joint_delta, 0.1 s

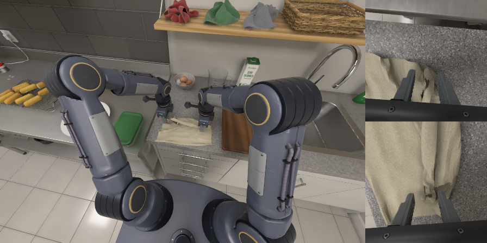R joints -42 47 -22 92 -3 52 117, 464 -9 39, 0 0 -100, 100 1 0, 38. L joints 2 34 9 99 -31 54 -64, 478 197 39, 0 0 -100, 100 1 0, 35. Torso joints 542. Base. Head 11 54. Camera 45 15 636, 58 12 -81, 20 -98 0

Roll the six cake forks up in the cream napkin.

R505512501505502483498497 L502509496505494486503500 B500500500
